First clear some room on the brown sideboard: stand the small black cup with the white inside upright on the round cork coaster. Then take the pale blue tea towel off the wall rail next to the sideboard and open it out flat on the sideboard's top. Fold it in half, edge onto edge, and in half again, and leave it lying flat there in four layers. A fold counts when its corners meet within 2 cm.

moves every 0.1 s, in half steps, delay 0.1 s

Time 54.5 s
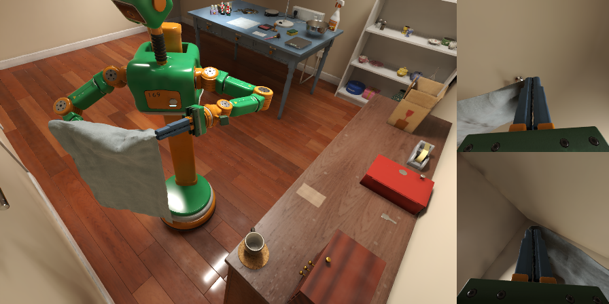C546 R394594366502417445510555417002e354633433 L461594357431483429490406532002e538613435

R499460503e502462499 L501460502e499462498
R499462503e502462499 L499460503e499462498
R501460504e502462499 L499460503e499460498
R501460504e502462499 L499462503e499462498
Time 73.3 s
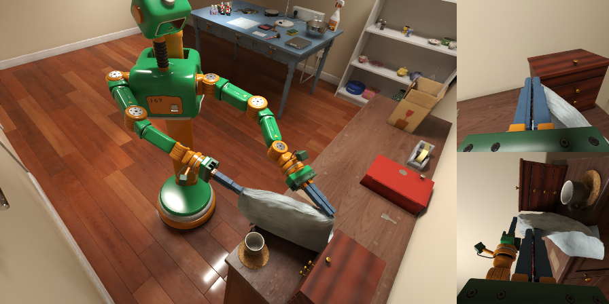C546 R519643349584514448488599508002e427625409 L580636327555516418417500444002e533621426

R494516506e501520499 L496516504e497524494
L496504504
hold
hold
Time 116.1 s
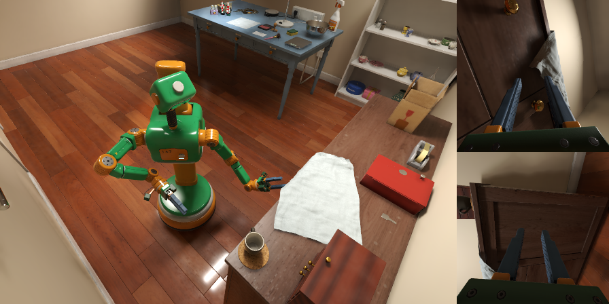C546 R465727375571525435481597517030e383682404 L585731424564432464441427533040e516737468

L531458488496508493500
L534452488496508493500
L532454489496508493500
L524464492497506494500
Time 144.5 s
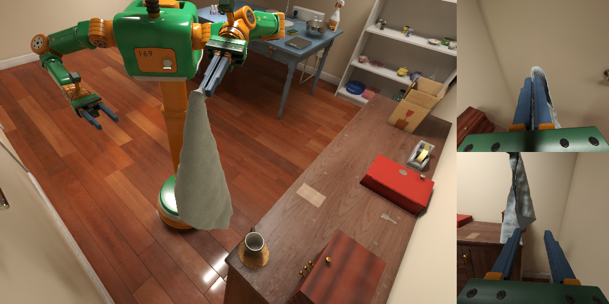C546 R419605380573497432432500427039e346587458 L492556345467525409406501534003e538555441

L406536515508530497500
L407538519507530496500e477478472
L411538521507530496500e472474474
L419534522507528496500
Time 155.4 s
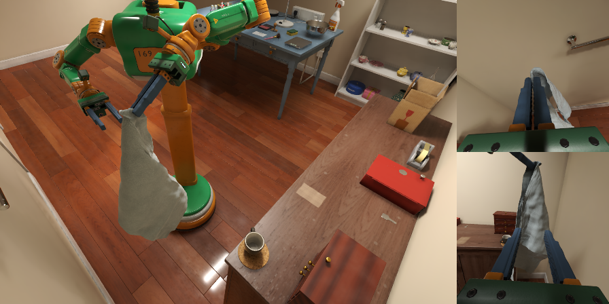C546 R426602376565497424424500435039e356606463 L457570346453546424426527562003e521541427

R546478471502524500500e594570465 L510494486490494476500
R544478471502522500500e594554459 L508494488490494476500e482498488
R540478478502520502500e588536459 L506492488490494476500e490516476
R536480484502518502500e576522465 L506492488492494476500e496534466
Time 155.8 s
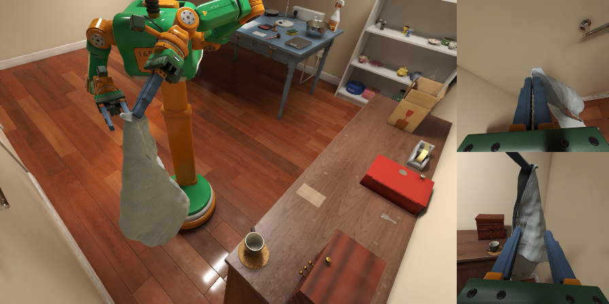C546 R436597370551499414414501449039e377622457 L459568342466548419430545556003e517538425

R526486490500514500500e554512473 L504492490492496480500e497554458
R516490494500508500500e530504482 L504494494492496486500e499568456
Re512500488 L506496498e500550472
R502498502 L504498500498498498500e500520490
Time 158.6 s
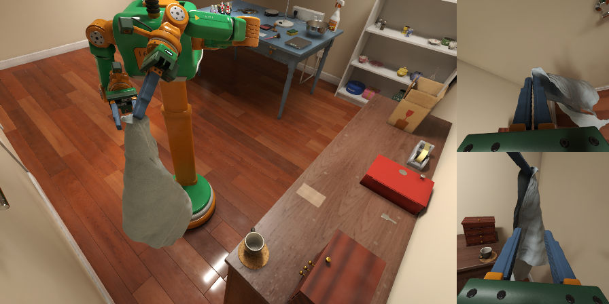C546 R442594366541500409409500459039e391626451 L461567339478547415436559549003e516551416

hold
hold
hold
hold
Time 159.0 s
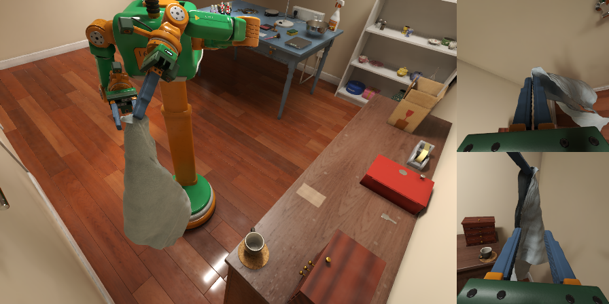C546 R442594366541500409409500459039e391626451 L461567339478547415436559549003e516551416

hold
hold
hold
hold
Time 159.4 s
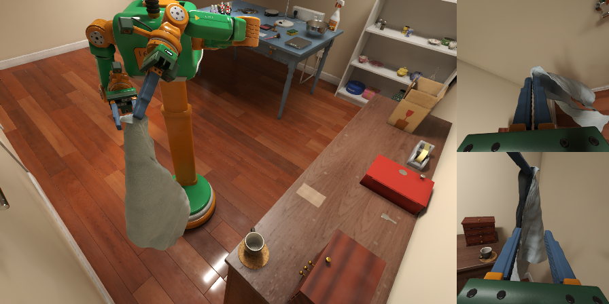C546 R442594366541500409409500459039e391626451 L461567339478547415436559549003e516551416

hold
hold
hold
hold
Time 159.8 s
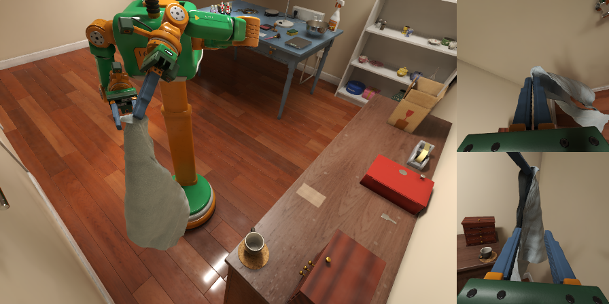C546 R442594366541500409409500459039e391626451 L461567339478547415436559549003e516551416

hold
hold
hold
hold
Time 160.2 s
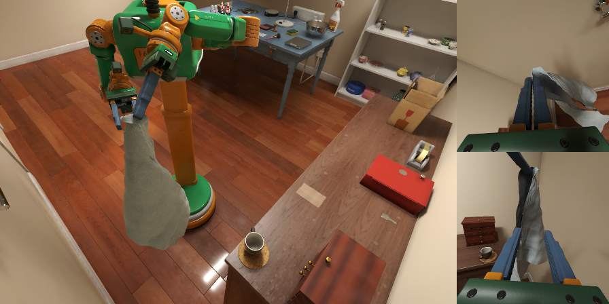C546 R442594366541500409409500459039e391626451 L461567339478547415436559549003e516551416

hold
hold
hold
hold
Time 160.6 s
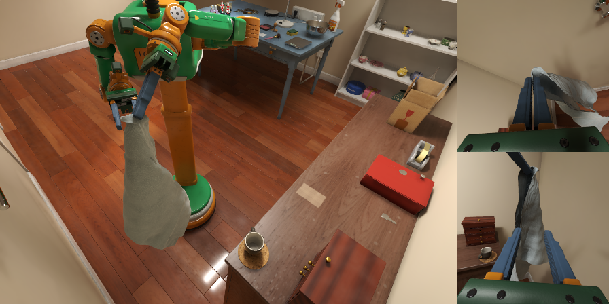C546 R442594366541500409409500459039e391626451 L461567339478547415436559549003e516551416

hold
hold
hold
hold
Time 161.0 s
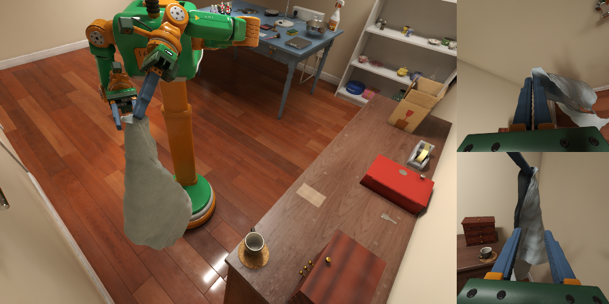C546 R442594366541500409409500459039e391626451 L461567339478547415436559549003e516551416

hold
hold
hold
hold
Re480494484
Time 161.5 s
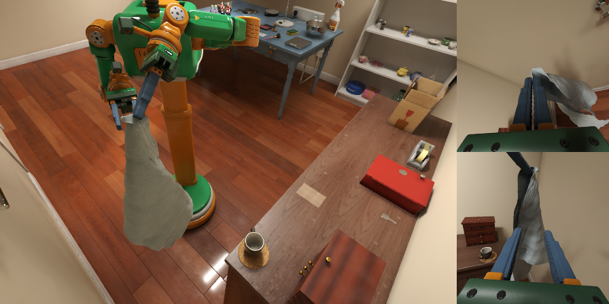C546 R442594366541500409409500459039e391626451 L461567339478547415436559549003e516551416

R498498502e458486465
Re447480455
R498498502498502498500e449474453
R500498502e455470453
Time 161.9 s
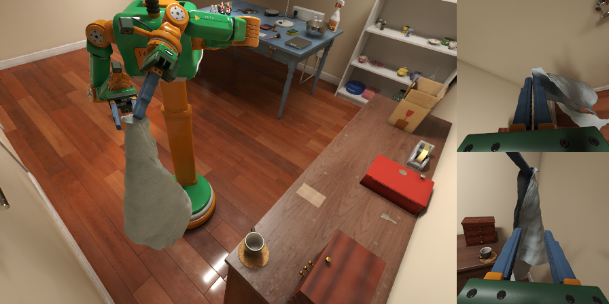C546 R442594366541500409409500459039e383623445 L461567339478547415436559549003e516551416

R504496498500504500500e486482462
R512494494500510500500e522498472
R526492490500516500500e562512475
R536490484500524500500
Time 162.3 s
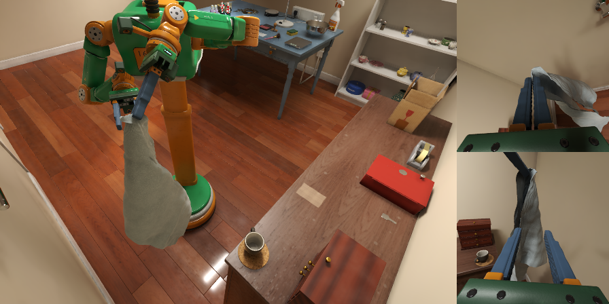C546 R444593365536500407407500464039e380619437 L461567339478547415436559549003e516551416

R538488482500528500500
R538486482500528500500
R528488480500524500500
R514492476500522500500
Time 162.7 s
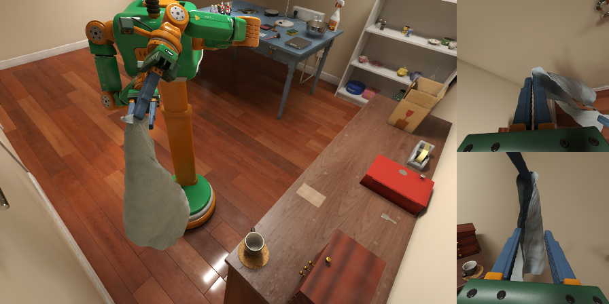C546 R453590360515500401401501485039e402621433 L461567339478547415436559549003e516551416

R504498478500518500500
R500500486500510500500
R498500494500504500500
hold
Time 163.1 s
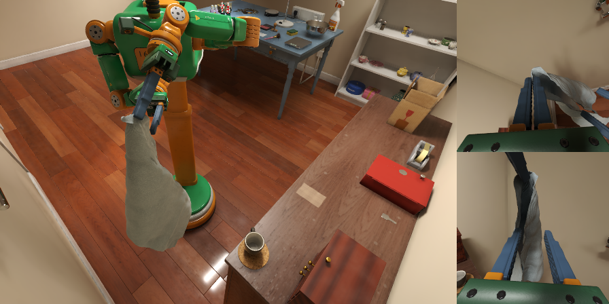C546 R454590355504500400400500496039e412618430 L461567339478547415436559549003e516551416

hold
hold
hold
R496500500
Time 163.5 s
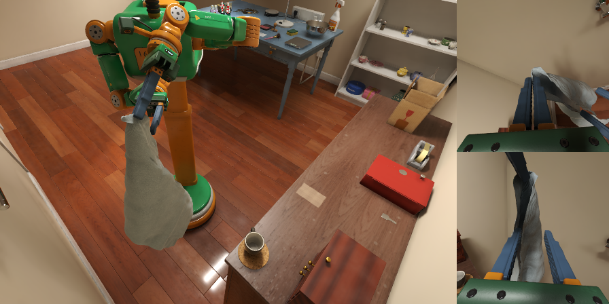C546 R454590355504500400400500496039e412618430 L461567339478547415436559549003e516551416

R496502500
R496502502
hold
hold
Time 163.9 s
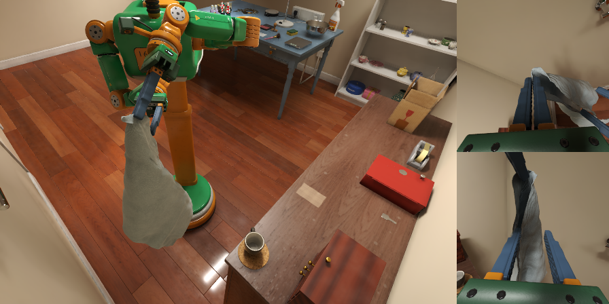C546 R454590355504500400400500496039e411618430 L461567339478547415436559549003e516551416

R500498500
R502498498
R504500494
R504500490
R502500484
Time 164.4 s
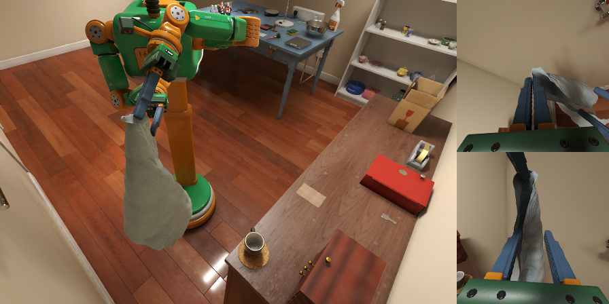C546 R455590354504500400400500496039e412618430 L461567339478547415436559549003e516551416

R500500480
R498498478500500500500
R498498478
R500500484
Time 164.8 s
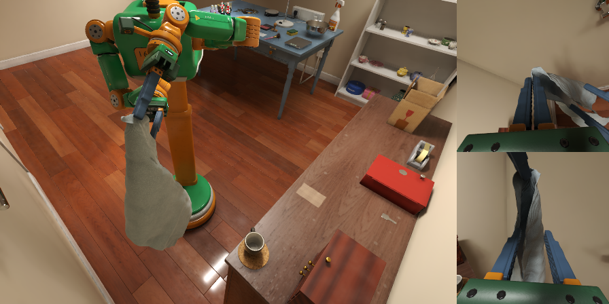C546 R455590349504500400400500496039e413616427 L461567339478547415436559549003e516551416

R498500490
R498500496
hold
hold
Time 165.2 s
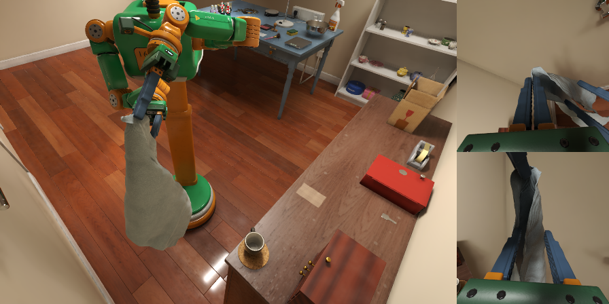C546 R455590345504500400400500496039e413615426 L461567339478547415436559549003e516551416

hold
hold
hold
hold
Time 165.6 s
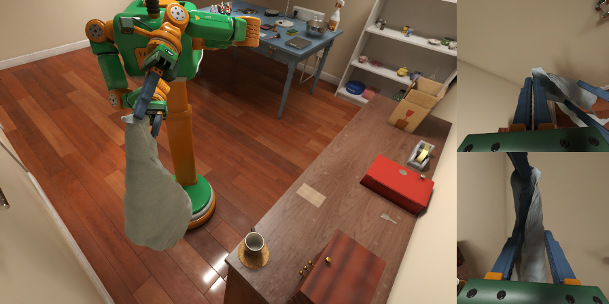C546 R456590346504500400400500496039e413615426 L461567339478547415436559549003e516551416

hold
hold
hold
hold
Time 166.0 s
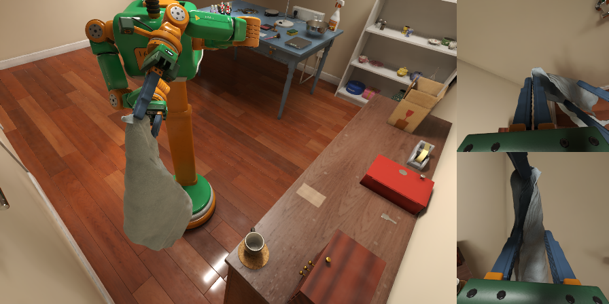C546 R456590346504500400400500496039e413615426 L461567339478547415436559549003e516551416

R498498498500500500480
R498498496500500500460
R498500498
hold
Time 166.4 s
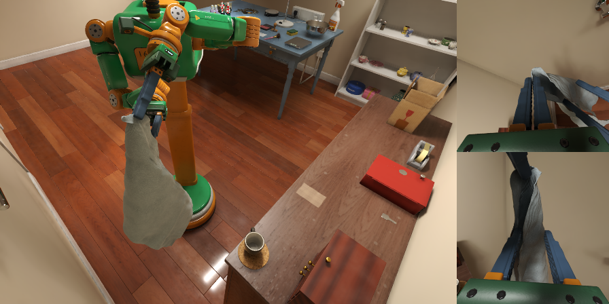C546 R456590345504500400400500496039e413615425 L461567339478547415436559549003e516551416

hold
hold
hold
hold
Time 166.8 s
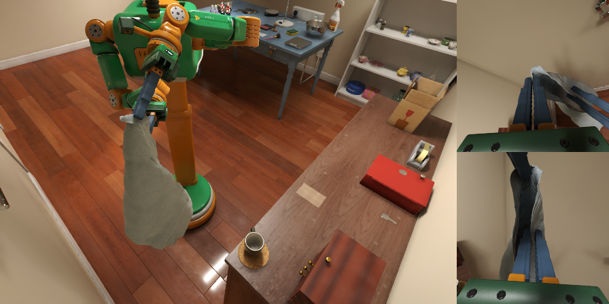C546 R456590345504500400400500496002e413615425 L461567339478547415436559549003e516551416

hold
hold
hold
hold
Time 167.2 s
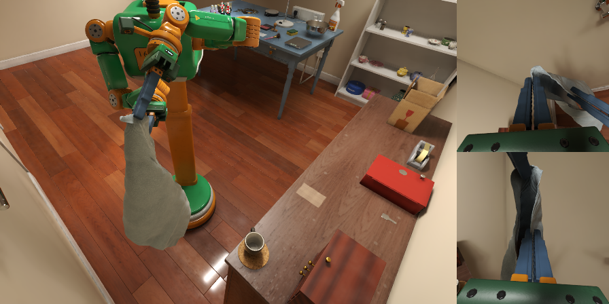C546 R456590345504500400400500496002e413615425 L461567339478547415436559549003e516551416

hold
hold
hold
hold
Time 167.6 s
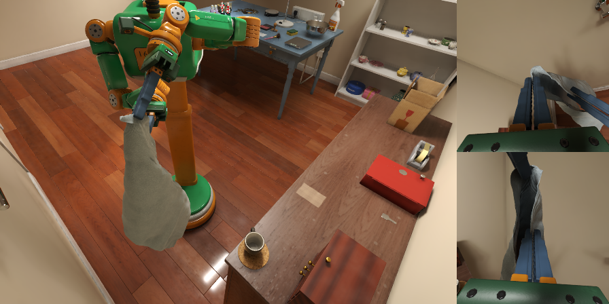C546 R456590345504500400400500496002e413615425 L461567339478547415436559549003e516551416

hold
hold
hold
hold
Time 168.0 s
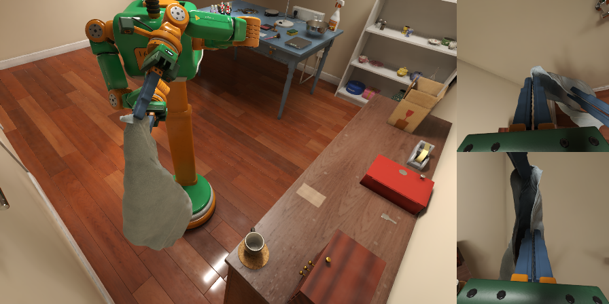C546 R456590345504500400400500496002e413615425 L461567339478547415436559549003e516551416

R496496502 L498498504500500502500
R492494502500498502500 L500500506500498508500e504494506
R488490502 L506500508502494516500e512492512
R486484502500496504500 L510500510502492522500e516494514
R484482502500494504500 L510500510502492526500e518496514
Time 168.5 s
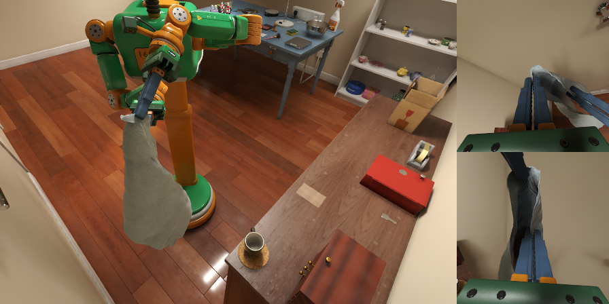C546 R454589344505500400400499495002e412615425 L462567339476546415431554548003e518550417

R482482502500494504500 L512502510504492528500e520500516
R482480502500496504500 L512502512504490528500e518500516
R482478502500496504500 L510502512504490528500e518500516
R482480504500494504500 L508504512506492530500e516502514
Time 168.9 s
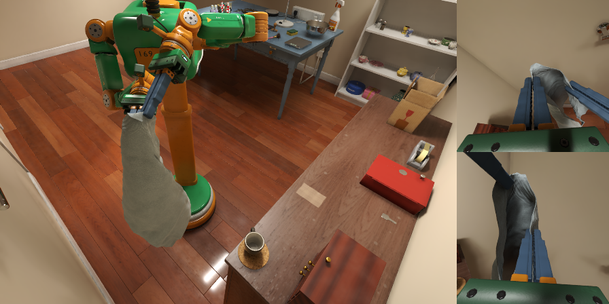C546 R451585344509501400401495491002e408614423 L465567341472543414418537544003e523550421

R482480506500494504500 L504506514506492530500e516502514
R482476506500496506500 L500510516506492530500e514502514
R482476508502496506500 L496510518508494530500e512502512
R484476510502494504500 L494512518508496530500e510504510
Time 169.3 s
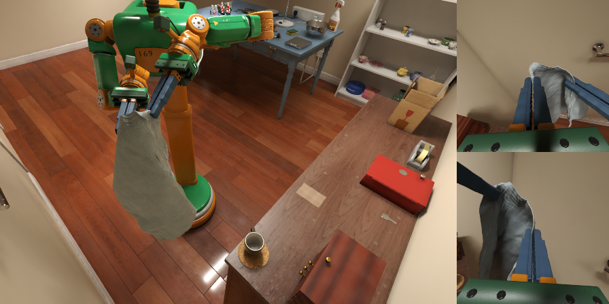C546 R448580345513502401401492487002e405613421 L467569344468539414410515540003e527550425

R484476510500494504500 L494512516508494530500e512506510
R482476508500496504500 L496512516508494530500e510508508
R482478506500496504500e480484482 L494514516508494530500e510506508
R486480506500494504500e474482480 L490514516510494530500e506506504
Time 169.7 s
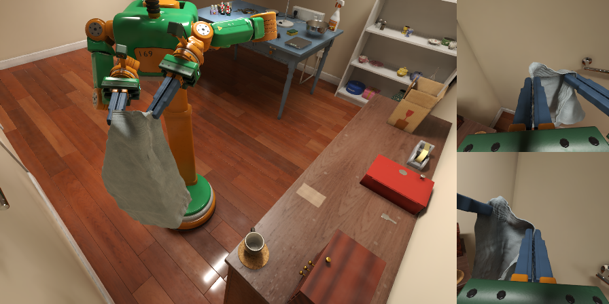C546 R444575347517504402402488482002e402611418 L466571347463536415407491537003e530551428

R486482506500494504500e476482482 L486516514510494530500e502508498
R488482506500494504500e478482484 L482518510510494532500e500510494
R488484506500494504500e478482486 L480520510510492532500e498510490
R490484506500494504500e476482486 L480520510510492530500e496512488
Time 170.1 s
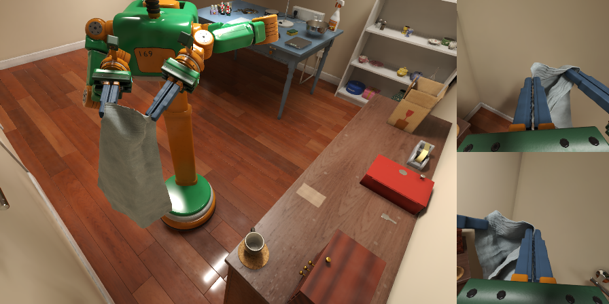C546 R442571348522505402404485478002e397607414 L464575349458532415411466531003e531553428

R490484504500494506500e476480488 L482518510512494530500e494514490
R490484504500494506500e478480490 L482518510512494530500e494514490
R492486506500494504500e478482490 L482518510510492530500e494514488
R494488506498494504500e478484492 L482516508510492530500e494512488
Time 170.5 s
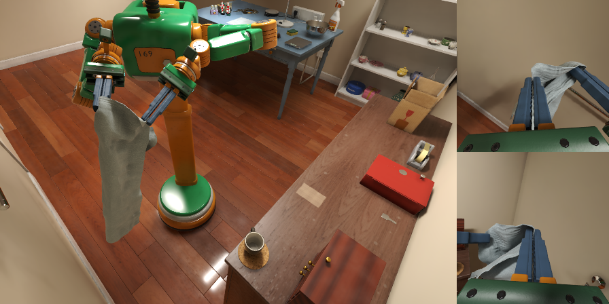C546 R440567348526506404405481474002e392603411 L460579351456529415420444522003e530556426

R496492506500496504500e480484494 L484514508510492530500e492508488
R498492504500496504500e482484494 L484512508510492530500e492502488
R498492504500494504500e480486496 L484510508512492528500e490498488
R498494506500494504500e480486496 L484510508512492528500e488498488
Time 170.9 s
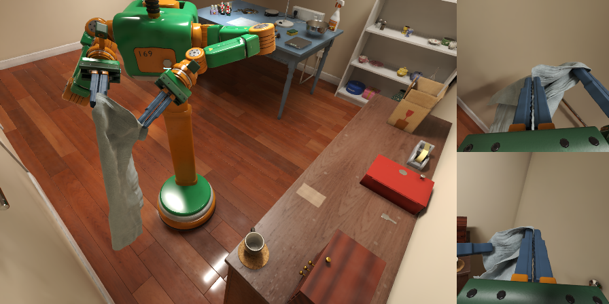C546 R439565349529507405407478470002e387599410 L456582352454525415435425513003e529558424

R498494506500494504500e482486496 L486510506510492528500e486498488
R498494506500494504500e486490498 L486512506510494526500e486496488
R500494504e492492500 L488510506510494524500e486496490
R500494504498498502500e496496500 L492506506508494516500e490498490
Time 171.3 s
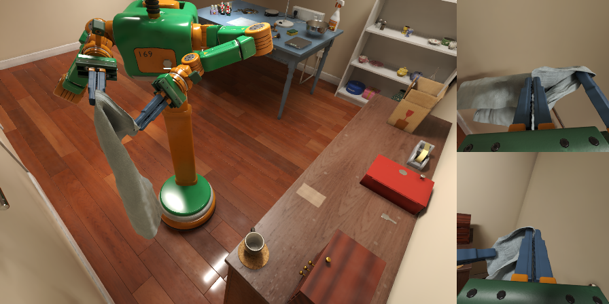C546 R439565350533508406409475466002e384596409 L453585353454522414452413503003e526557421

R500496504498498502500 L496504504504496510500e494500494
hold
hold
hold
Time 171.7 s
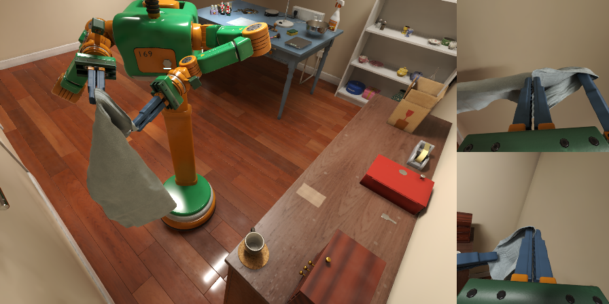C546 R439564350534508406410474465002e383596409 L451586353454521414460408499003e525557420

hold
hold
hold
hold
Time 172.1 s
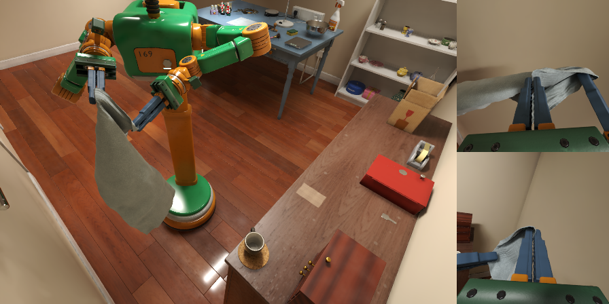C546 R439564350534508406410474465002e383596409 L451586353454521414460408500003e525557420

hold
hold
hold
hold
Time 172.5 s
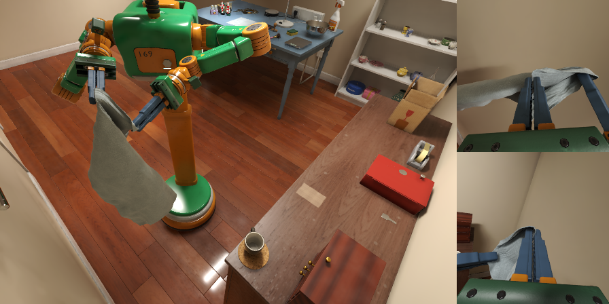C546 R439564350534508406410474465002e383596409 L451586353454521414460408499003e525557420

hold
hold
hold
hold
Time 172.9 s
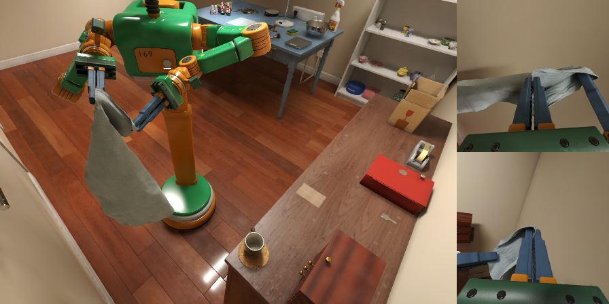C546 R439564350534508406410474465002e383596409 L451586353454521414460408499003e525557420

hold
hold
hold
hold
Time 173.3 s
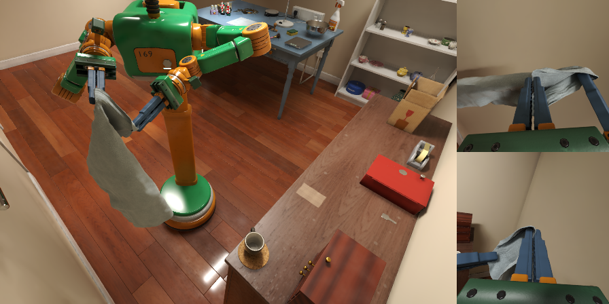C546 R439564350534508406410474465002e383596409 L451586353454521414460408499003e525557420

hold
hold
hold
hold
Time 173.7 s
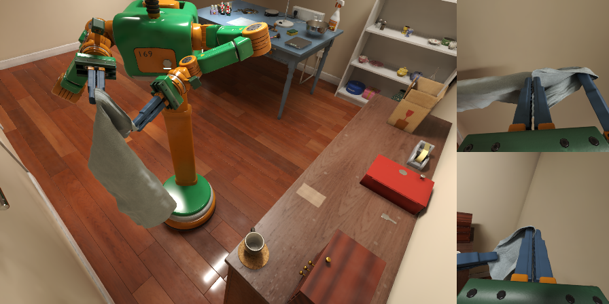C546 R439564350534508406410474465002e383596409 L451586353454521414460408499003e525557420

hold
hold
hold
hold
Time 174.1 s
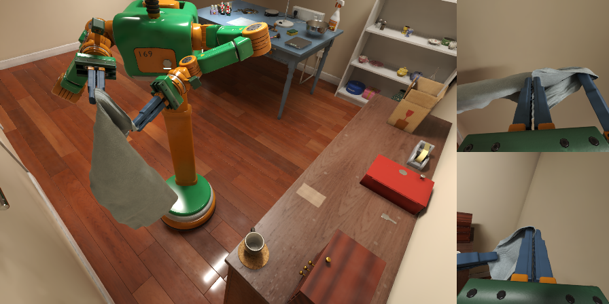C546 R439564350534508406410474465002e383596409 L451586353454521414460408499003e525557420

hold
hold
hold
hold
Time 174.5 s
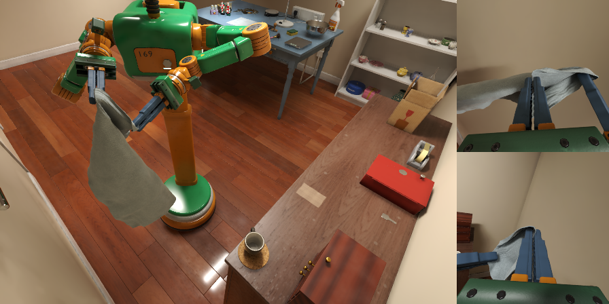C546 R439564350534508406410474465002e383596409 L451586353454521414460408499003e525557420

hold
hold
hold
hold
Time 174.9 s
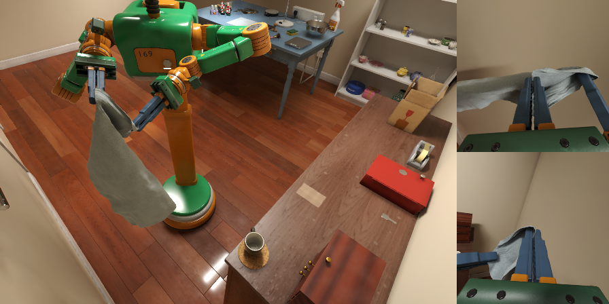C546 R439564350534508406410474465002e383596409 L451586353454521414460408499003e525557420

hold
hold
hold
hold
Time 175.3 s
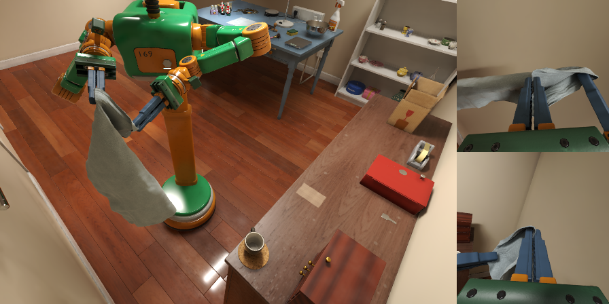C546 R439564350534508406410474465002e383596409 L451586353454521414460408499003e525557420

hold
hold
hold
hold
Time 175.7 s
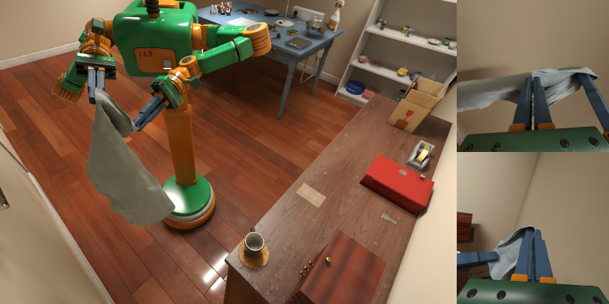C546 R439564350534508406410474465002e383596409 L451586353454521414460408499003e525557420

hold
hold
hold
hold
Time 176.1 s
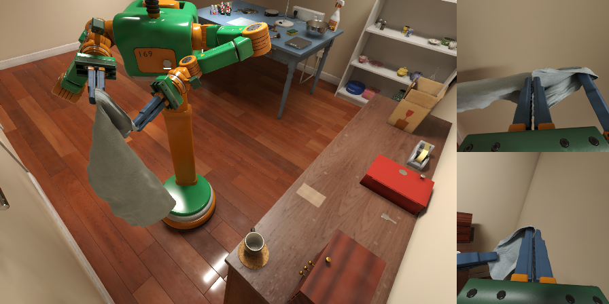C546 R439564350534508406410474465002e383596409 L451586353454521414460408499003e525557420

hold
hold
hold
hold
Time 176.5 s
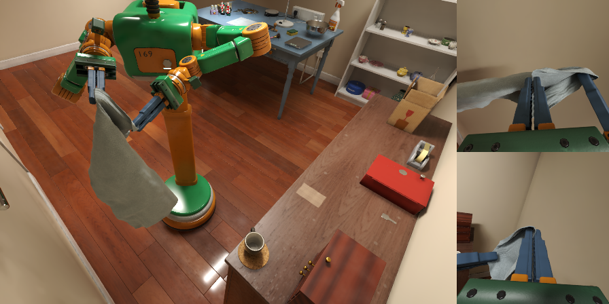C546 R439564350534508406410474465002e383596409 L451586353454521414460408499003e525557420

hold
hold
hold
hold
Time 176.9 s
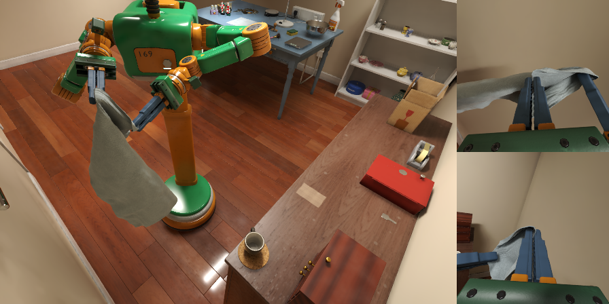C546 R439564350534508406410474465002e383596409 L451586353454521414460408499003e525557420

hold
hold
hold
hold
